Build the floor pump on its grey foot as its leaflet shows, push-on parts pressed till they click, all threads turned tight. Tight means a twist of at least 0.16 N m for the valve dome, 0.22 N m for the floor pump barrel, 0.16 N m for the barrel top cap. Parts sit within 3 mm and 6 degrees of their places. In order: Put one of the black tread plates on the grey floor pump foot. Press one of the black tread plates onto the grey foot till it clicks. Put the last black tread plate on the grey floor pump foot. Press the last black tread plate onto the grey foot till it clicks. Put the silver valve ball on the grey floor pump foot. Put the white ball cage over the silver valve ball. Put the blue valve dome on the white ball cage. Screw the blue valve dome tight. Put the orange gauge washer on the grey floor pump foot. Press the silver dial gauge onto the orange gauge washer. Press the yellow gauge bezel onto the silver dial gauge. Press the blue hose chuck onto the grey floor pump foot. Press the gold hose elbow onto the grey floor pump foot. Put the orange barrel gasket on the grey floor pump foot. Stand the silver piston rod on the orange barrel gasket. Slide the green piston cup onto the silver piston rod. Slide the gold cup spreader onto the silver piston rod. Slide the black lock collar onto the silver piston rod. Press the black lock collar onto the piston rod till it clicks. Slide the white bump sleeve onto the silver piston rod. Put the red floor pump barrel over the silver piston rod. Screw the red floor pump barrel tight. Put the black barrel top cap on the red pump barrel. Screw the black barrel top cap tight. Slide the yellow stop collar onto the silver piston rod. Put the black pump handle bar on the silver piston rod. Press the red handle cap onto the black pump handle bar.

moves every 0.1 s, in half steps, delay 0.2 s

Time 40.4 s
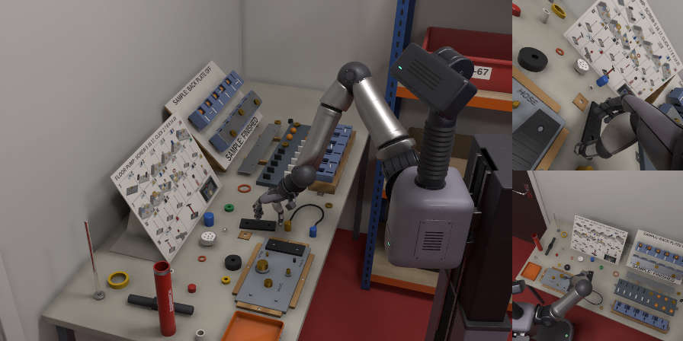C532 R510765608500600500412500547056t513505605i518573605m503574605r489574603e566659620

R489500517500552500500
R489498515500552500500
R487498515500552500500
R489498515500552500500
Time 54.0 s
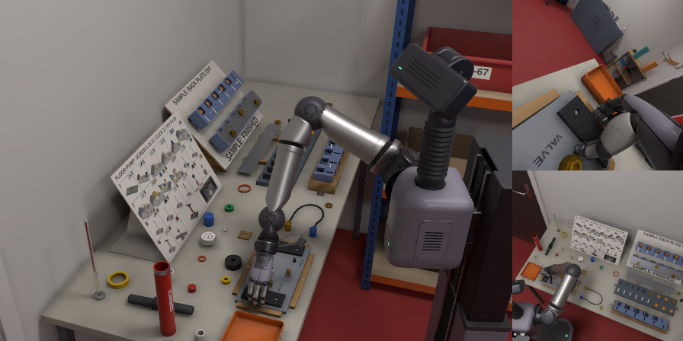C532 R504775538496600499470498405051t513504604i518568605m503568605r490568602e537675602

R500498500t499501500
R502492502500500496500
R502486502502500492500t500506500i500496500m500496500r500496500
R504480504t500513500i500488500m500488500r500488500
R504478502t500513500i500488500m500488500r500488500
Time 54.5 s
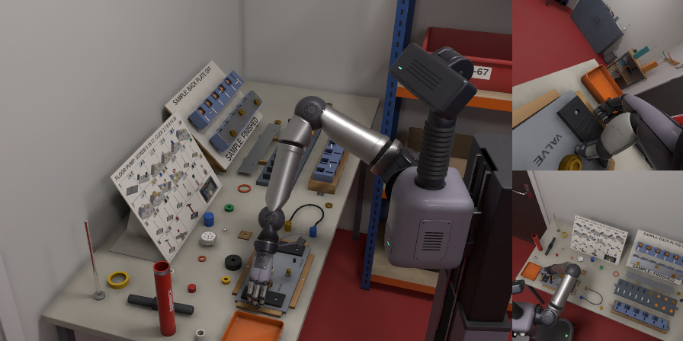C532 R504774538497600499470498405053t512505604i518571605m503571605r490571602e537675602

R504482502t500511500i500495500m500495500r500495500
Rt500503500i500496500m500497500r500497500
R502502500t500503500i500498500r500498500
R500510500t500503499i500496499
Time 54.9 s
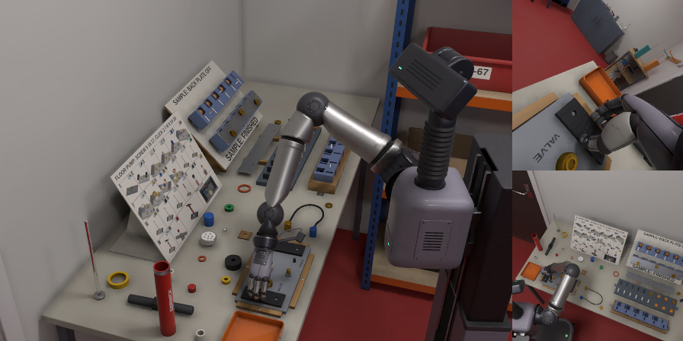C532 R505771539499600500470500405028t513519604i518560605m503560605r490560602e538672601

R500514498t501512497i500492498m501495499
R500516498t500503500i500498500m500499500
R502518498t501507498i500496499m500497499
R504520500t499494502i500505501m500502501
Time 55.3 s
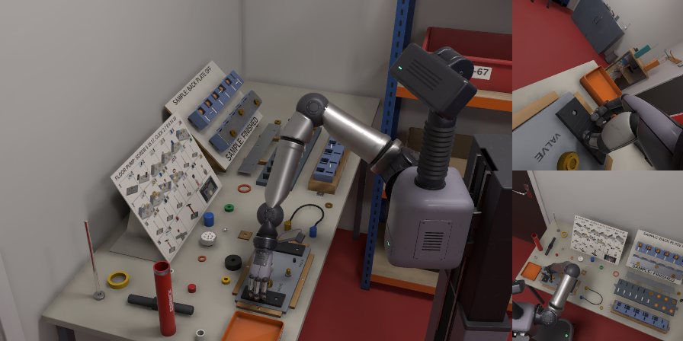C532 R504772539499600500470500405017t513525603i518554604m503557605r490558602e538672601

Rt499493502i500506501
R502520500t499492502i500507501
R502516502t499491502i500508502m500503501
R502510500t499489502i500508502
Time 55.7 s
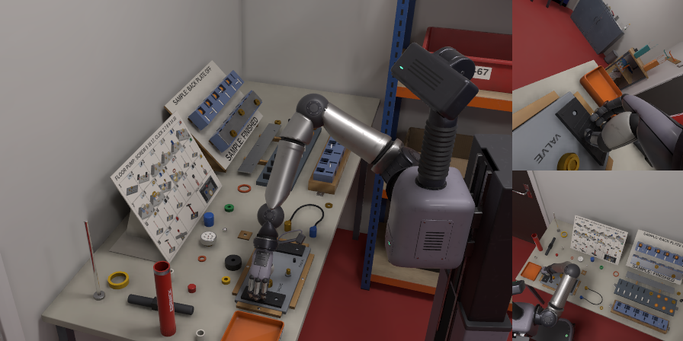C532 R504773539499600500470499405016t513526603i517554604m503556604r490558602e537673601

R502500500t499488502i500508502
R502490500t499487502i500509502m500503501
R502480500t500489502m500503502
R502472498t500499500m500500501
R502472498t501505500i500497500m500498500
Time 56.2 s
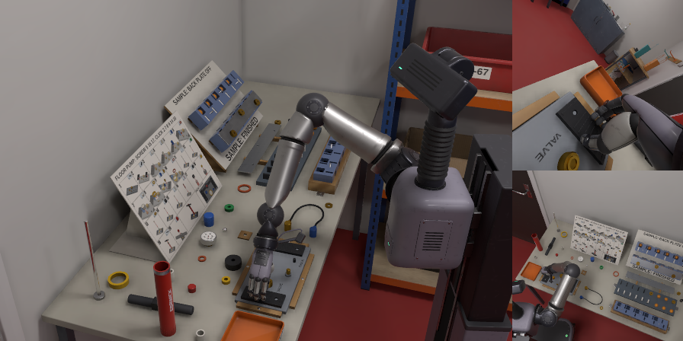C532 R505772539499600500470500405027t512518605i517558605m503559605r490558602e538673601

R500480498t500506499i500495499m500498499
hold
hold
Rt500501500i500499500
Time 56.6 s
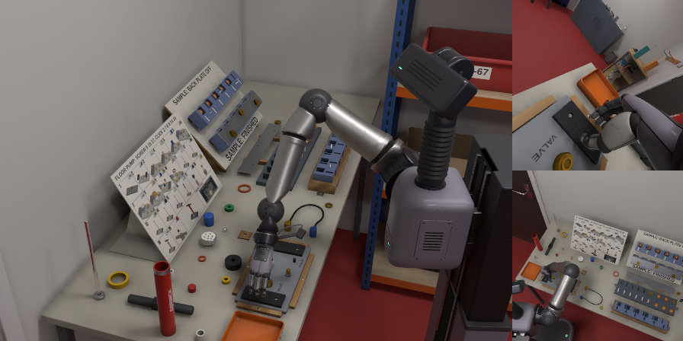C532 R505768539500600500470500405026t513519605i517559606m503558606r490558602e539669601

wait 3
R495486514
R490476528
R492478528
R495486518
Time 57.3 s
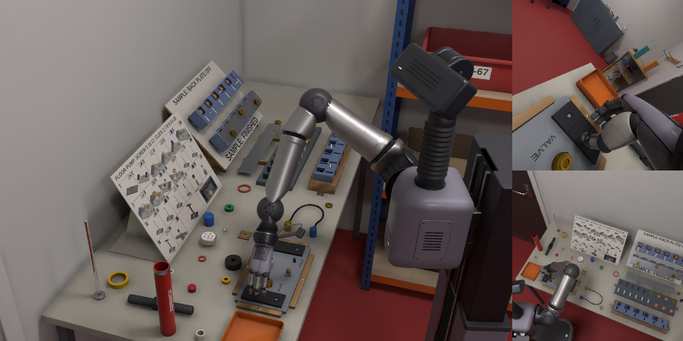C532 R504768539500600500470500405024t512521605i517558605m503558605r490558602e540669601

hold
hold
hold
hold
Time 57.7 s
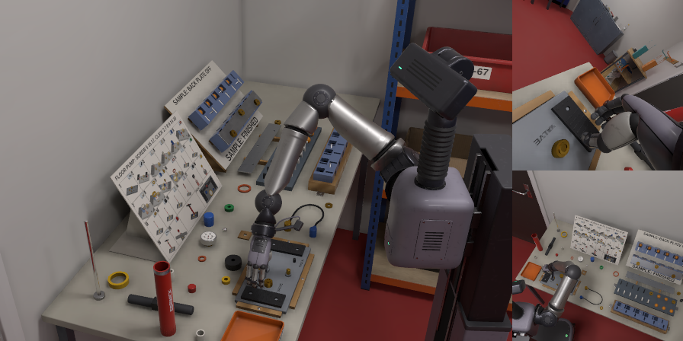C532 R503765543500600500470500405024t512521605i517558605m503558605r490558602e542667603

Rt500499500i500502500m500499499
Rt500493501i499509502m500493495r500496498
Rt500482501i498520501m501482481r501482487
Rt500474500i496526499m502481468r502477473
Rt500476498i496521497m502489468r502481462
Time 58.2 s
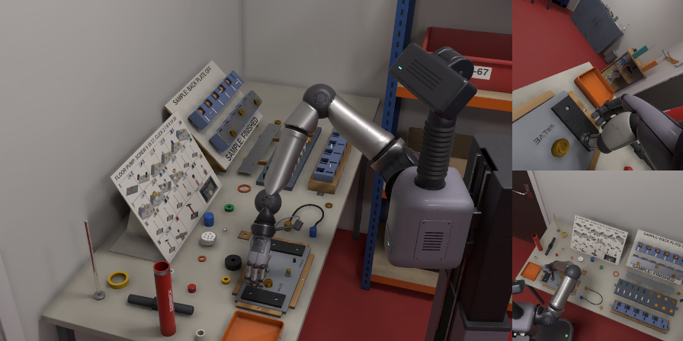C532 R503765543500600500470500405028t512517605i517564607m503553602r490555600e542667603

Rm501498479r501494470
Rm500499492r500499484
Rm500499495r500499495
Ri500501500r500500496
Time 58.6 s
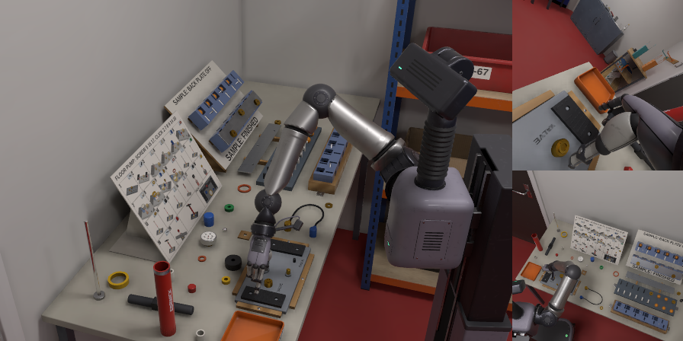C532 R503765543500600500470500405059t512491604i513588604m505538566r492534560e542667603

R497498510500502500500t500512501i500492501
R488498533t500516501i500488501
R476498563500504500500i500488501
R465498594500504500500t500511500i500492499
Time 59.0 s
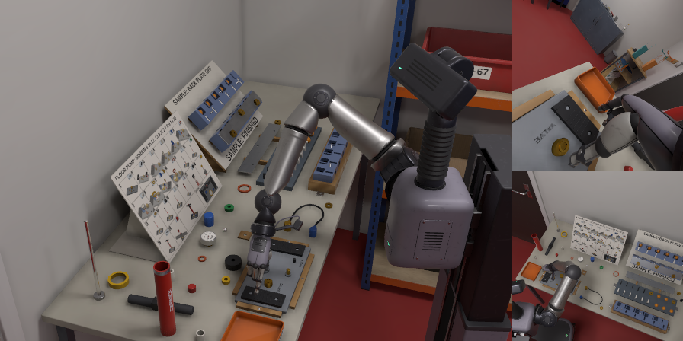C532 R503765544500600500470500405051t512496605i513583606m505537563r492534556e542667603

R458498616500506500500t500506500i500492499e527514552
R453498630500506500500t500506500i500491500
R452498636500506500500t500506500i500497500
R452498640502506500500t501518498i501487499m500500498r500500498
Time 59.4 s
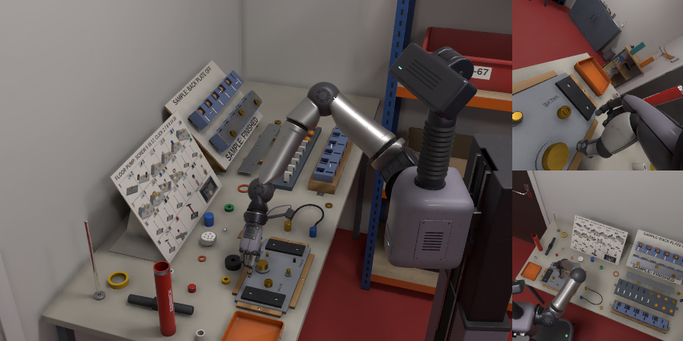C532 R498765556500600500468500405032t512509605i513572605m505537563r491534555e545669610

R450498639502506500500t500502500i500496500m500500499r501500500
R450498639502506500500t501512497i501485497m500500498r500500499
R450498639500506500500t500492500i500505500m500500501r500500501
R450498641500506500500t500493501
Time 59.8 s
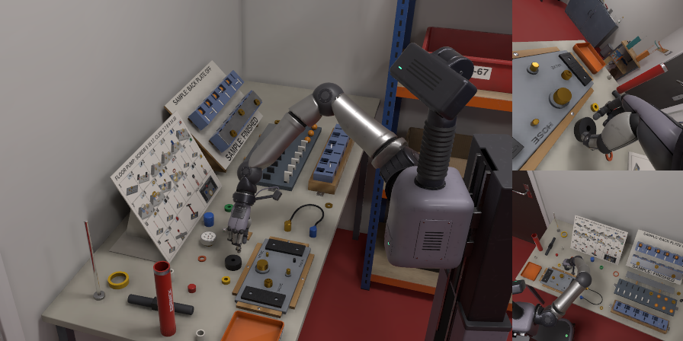C532 R489765581499600500464499407016t513519604i513561605m505537561r492534555e549673618

R452498636500506500500i499509501
R455502630502506500500
R464514604502506500500
R476532569
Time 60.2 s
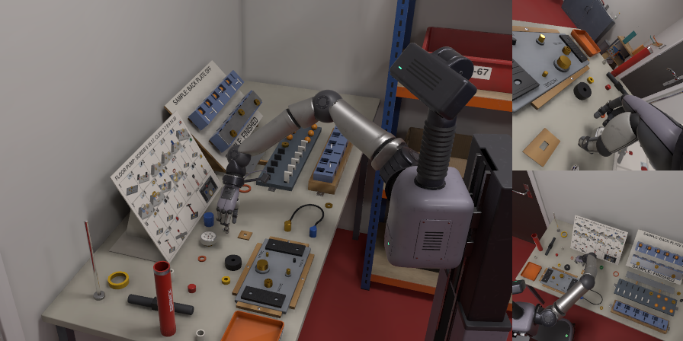C532 R481765603500600499461499408024t513514605i513565605m505537562r492534555e550680622

R488538535
R495528514
R500516502
hold
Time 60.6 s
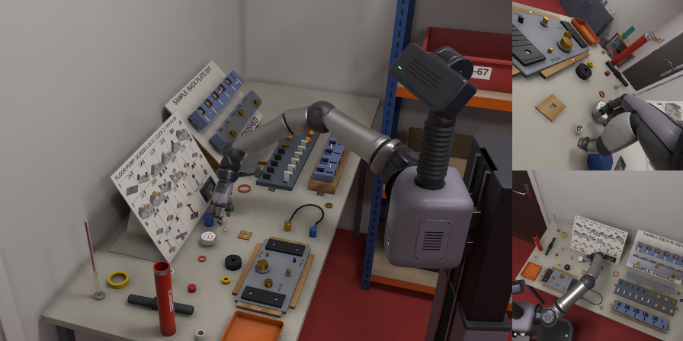C532 R477769614500600500459500409025t513513605i512566605m505537562r492534555e547689622

hold
hold
hold
R500510496t500506499i500495500
R500524492
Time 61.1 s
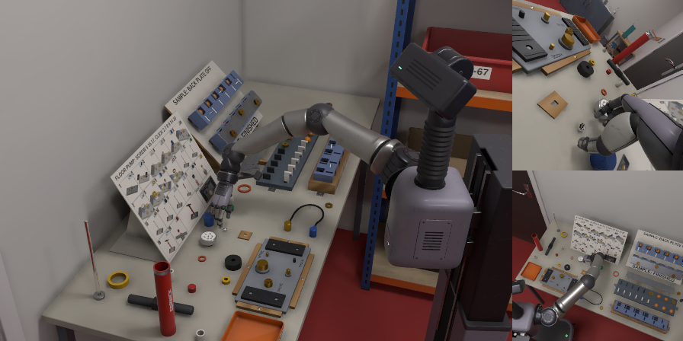C532 R477771614500600500459500409025t513513605i512566605m505537562r492534555e546690622

R500532492t500505500i500495500
R502534494t500503500
R502524496t500507499i501494499m500500498r500500498
R502514496t500501500i500498500m499500500r500500501
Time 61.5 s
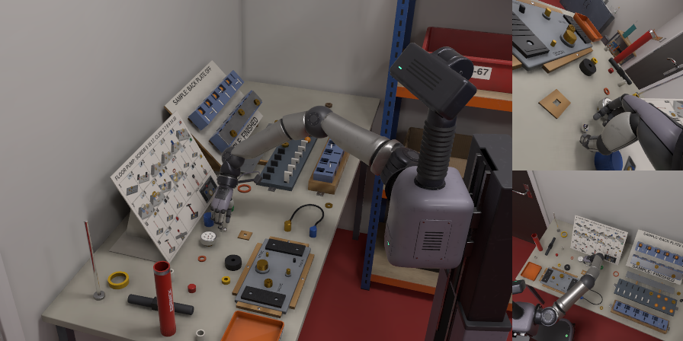C532 R477774614500600500459500409017t513518604i513561605m505537562r492534555e545692622

Rt500504499i500495499m500500499r500500499
R500502498t500497501i500502501m500500501r500500501
hold
Rt500501501i500498501
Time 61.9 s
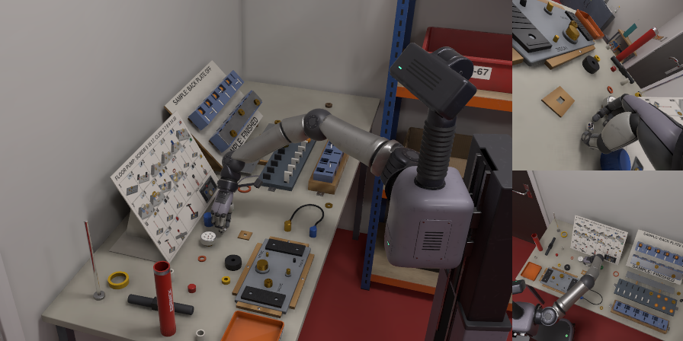C532 R477777613500600500459500409011t513522604i513557605m505536561r492534555e545694622

Rt500505500i500495500
Rt500506500i500494500
Rt500506500i500494500
Rt500505500i500494500
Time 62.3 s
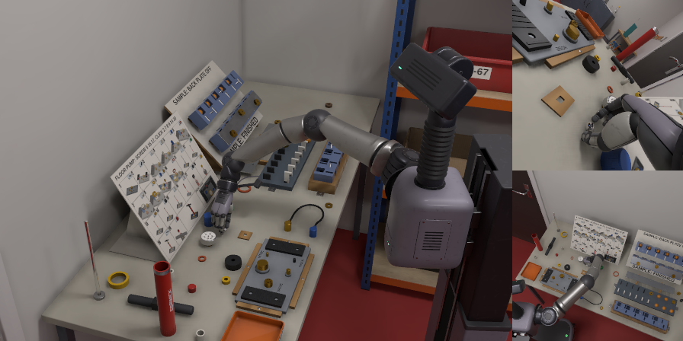C532 R477777614500600500459500409011t513522605i513556606m505536562r492534555e544694621

R502498498t500505500i501493500
Rt500502499i501497499
Rt500506498i501493497m500500499r500500499
R502498498t500510497i501490496m500500497r500500497
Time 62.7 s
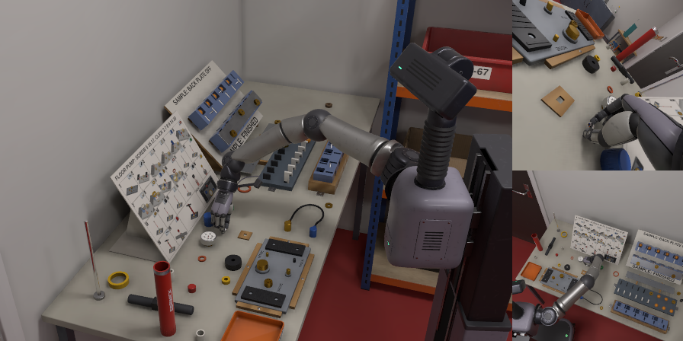C532 R477777613500600500459500409003t513527605i513551607m505536562r492534555e544694621

R502492498t501510497i501491497
R502484498m500500497
R502474498m500500497r500500498
R502464498r500500498
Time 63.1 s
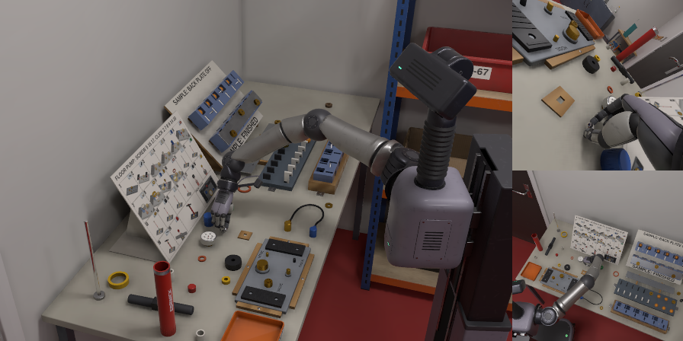C532 R477777614500600500459500409002t513528605i513549605m505537559r492534553e544694621

R500456498
R500452498m500500497r500500498
R502462498
R502476500
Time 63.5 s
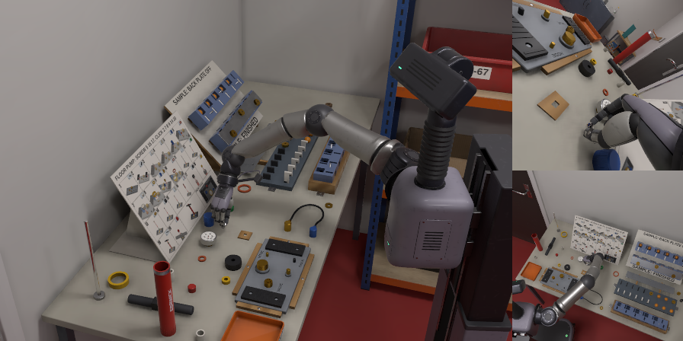C532 R477772613500600500459500409002t513528604i513550605m505537557r492534551e546691622

R502488500m500500498r500501498
hold
R500496498
hold
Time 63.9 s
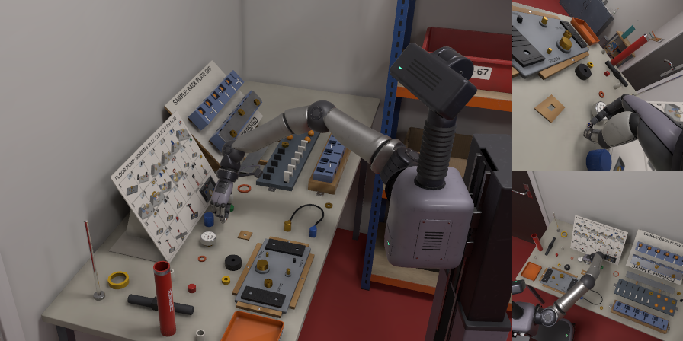C532 R477768614500600500459500409002t513528604i513550605m505537554r492534549e547688622

Rm500501499r500501499
hold
R502498494500498500500
R511496479500492500500
R522494457500486500500
R536492430500476500500
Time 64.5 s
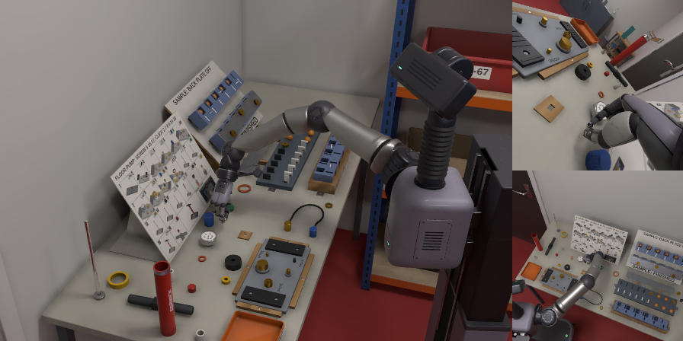C532 R477768613500600500460500409003t513528604i513550605m505538552r492536547e547688622

R547492406500468500500
R556490391500460500500
R561488381500458500500
R563488377500456500500
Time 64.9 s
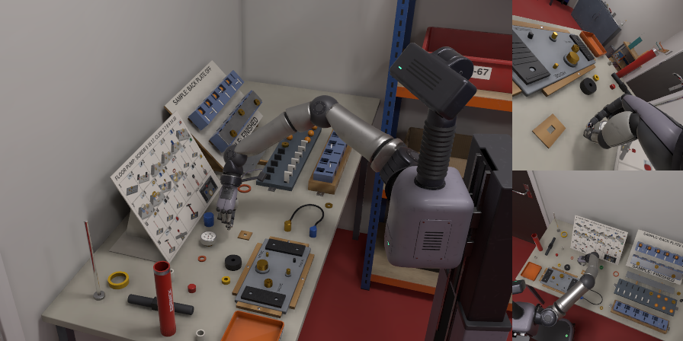C532 R481767604500600500470500405003t513528604i513550605m505538552r492536547e548684622

R563488375500456500500
R565488375500454500500e484466465
R565490375500454498500
R565488375500454498500
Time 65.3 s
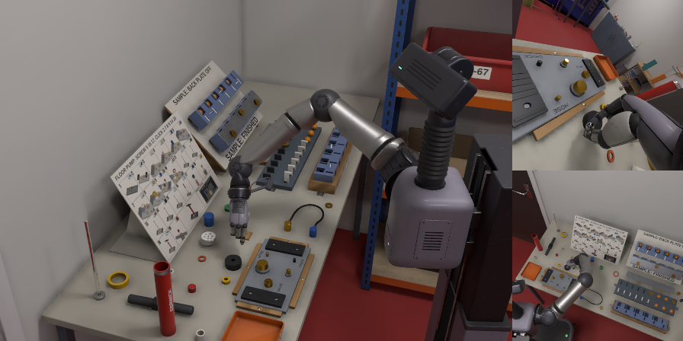C532 R492766583499600500496500400003t513528604i513550605m505538552r492536547e548678620

R563490377498456498500
R561492383498458500500
R556498393498462500500
R540514422500472500500
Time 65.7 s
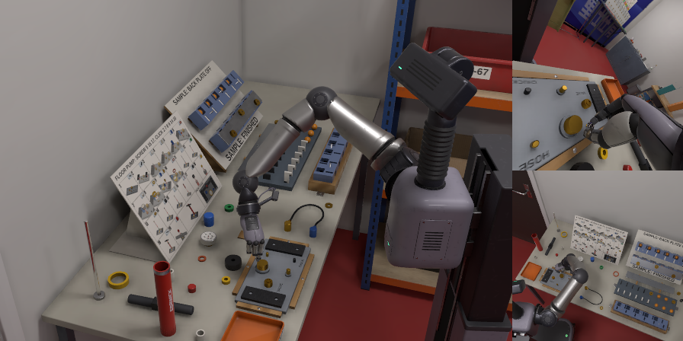C532 R502764564500600500521500402003t513528604i513550605m505538552r492536547e544673613

R527530451
R513530477500492500500
R505520490
R502510496
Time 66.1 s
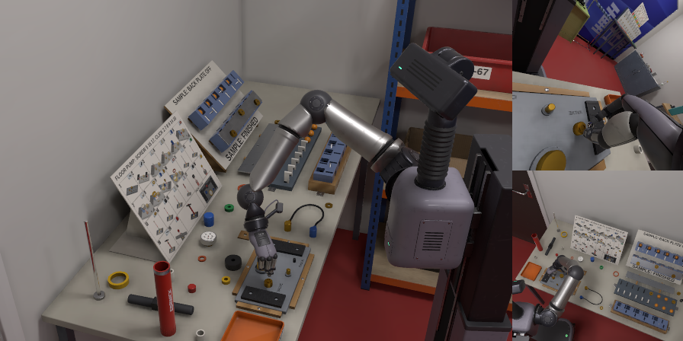C532 R508767552500600500535500406003t513528604i513550605m505538552r492536547e540673606

hold
hold
hold
R500500498
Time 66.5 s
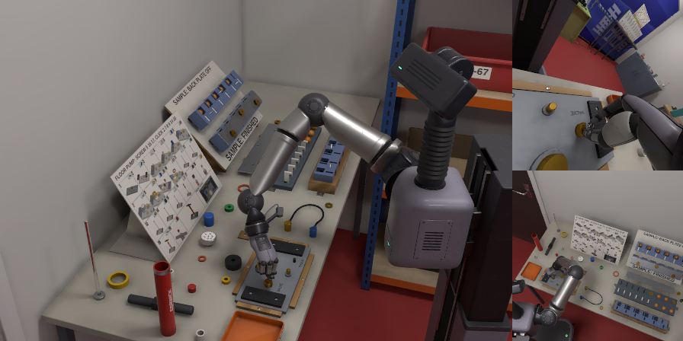C532 R508769551500600500536500407003t513528604i513550605m505538552r492536547e539675606

R498500498
hold
R498502498
R500504498
R500508498
R502508498
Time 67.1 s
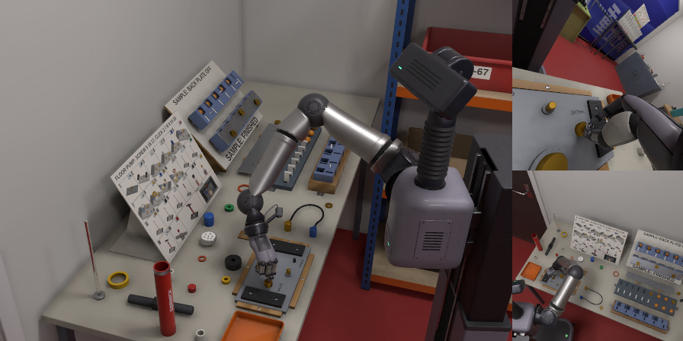C532 R508769551500600500536500407003t513528604i513550605m505538552r492536547e539675606

R502506498
hold
hold
R500500498
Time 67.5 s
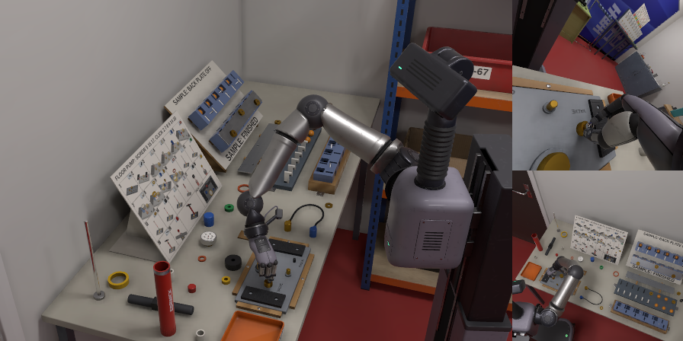C532 R508770551500600500536500407003t513528604i513550605m505538552r492536547e538676605

hold
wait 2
Rt502507498i501494498
Rt500502499i500498499
Rt500499500i500501500
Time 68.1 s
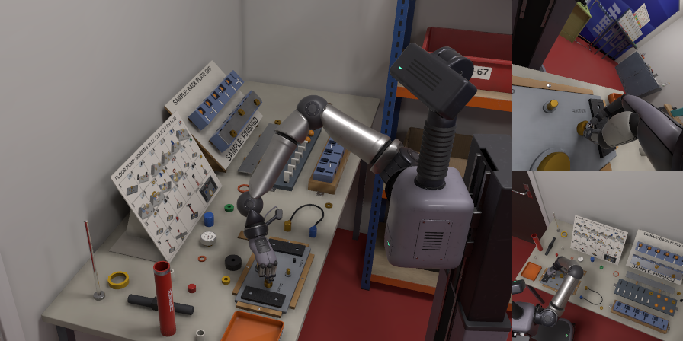C532 R508771551500600500536500407003t513528604i513550605m505538552r492536547e538676605

Rt500498500i500502500
Rt500497500i500503500
Rt500496500i500504500
Rt500493500i500508500m500499504r500499504
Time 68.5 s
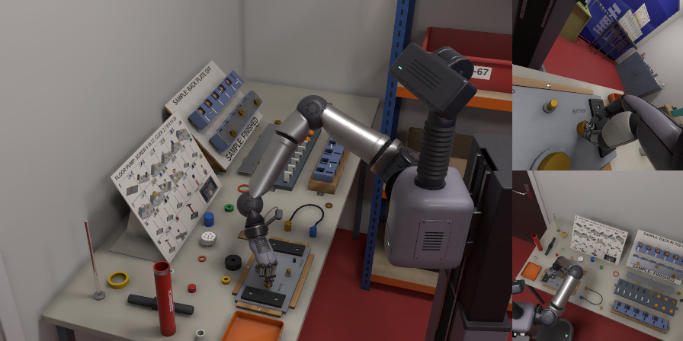C532 R508771551500600500536500407006t513526605i513552606m505538552r492536547e538676605

hold
Ri500504500m500499506r500499505
Rm500499506r500499505
R502494498m500500505
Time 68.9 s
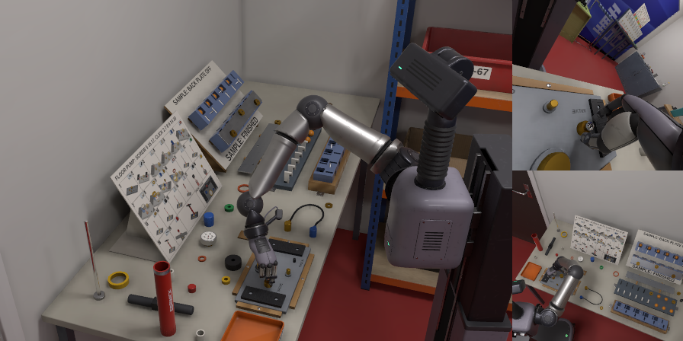C532 R508771551500600500536500407016t513520605i513559606m505537556r492535550e538676605

R502470498
R496442494500502500500t500496500i500503500r500500501
R477418475500512500500t500490500i500510500m500500501
R457406454500526500500
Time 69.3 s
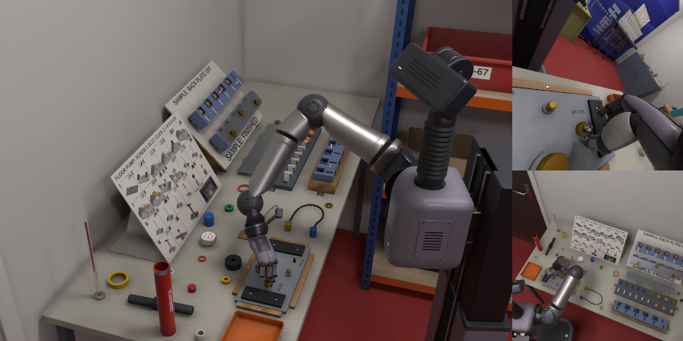C532 R508768551500600500536500407017t513519604i513560606m505537561r492534555e538675605

R434408430500536500500
R419418415500544500500
R409438403500548500500
R402460396500550500500
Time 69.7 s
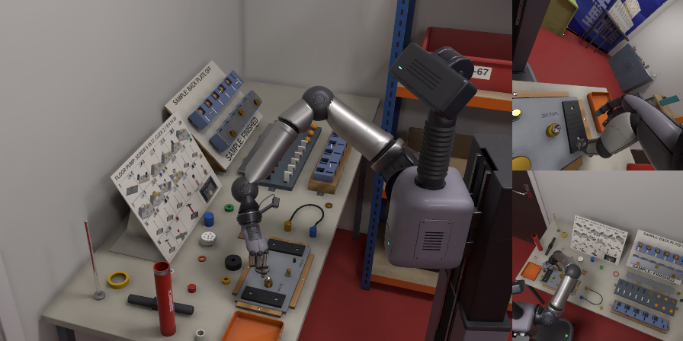C532 R502756546500600500525500403030t513510605i513569606m505536562r492534555e541668602

R398486390500552500500
R398510390500552502500
R402538394498552502500
R407562401498550502500
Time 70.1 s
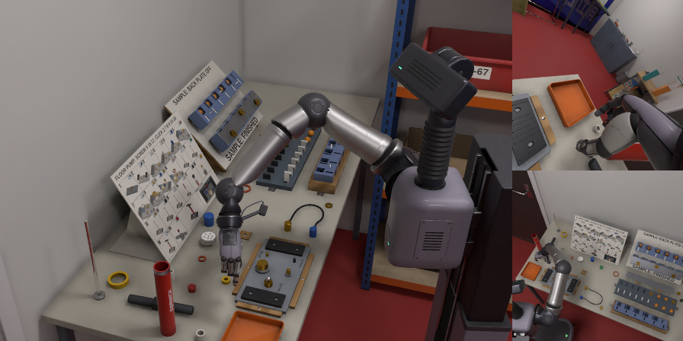C532 R485749528501600501495501400031t513509604i513570606m505536562r492534555e536667589

R419578413498548502500
R432584428500542502500
R455580449500530502500
R476572471
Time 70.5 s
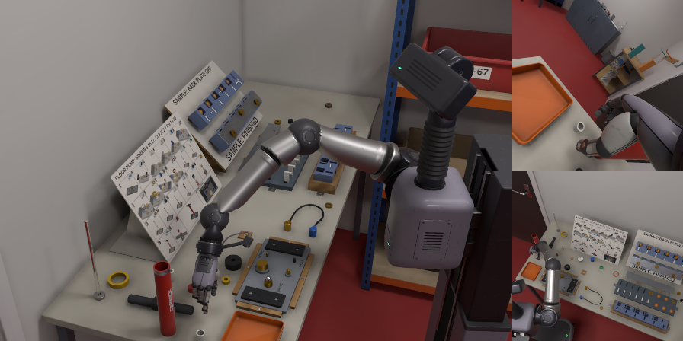C532 R470758513501600500469500405031t513509604i513570606m505536562r492534555e530676572

R489552487
R496532496
hold
hold
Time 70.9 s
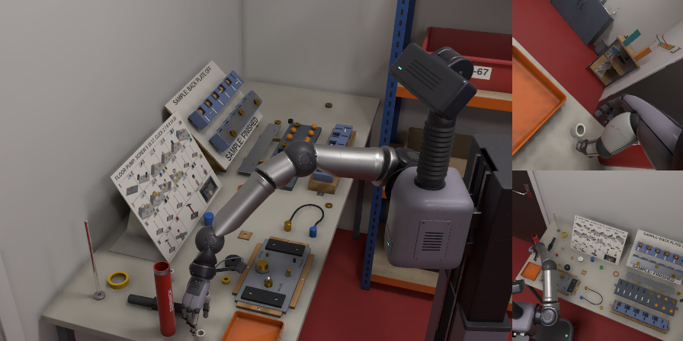C532 R465768508501600500459500409031t513509604i513570606m505536562r492534555e527687564

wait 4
R504500500
hold
hold
R502498500
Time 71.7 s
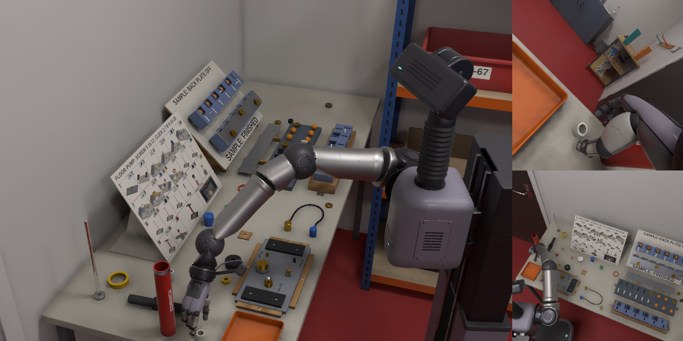C532 R465770508500600500459500409031t513509604i513570606m505536562r492534555e527688564

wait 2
R502512500t500506500i500496500
R502526500
R502536500i500495500
R502536500
R502526500t500507499i500493499m500500498r500500498
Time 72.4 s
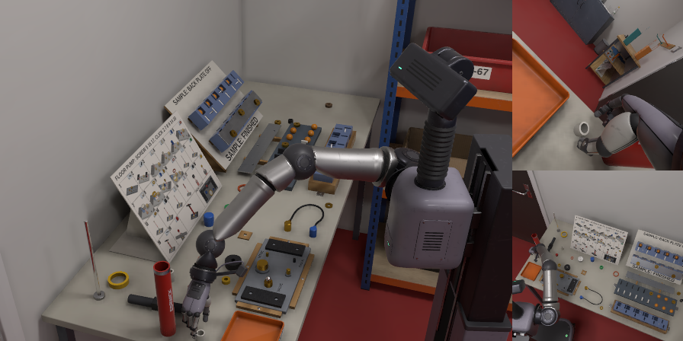C532 R465771508500600500459500409026t513513605i513567606m505536562r492534555e526689564

R502516500t500501500i500498500m499500500r500500501
Rt500499500i500501500m500500501r500500501
Rm500500501
hold
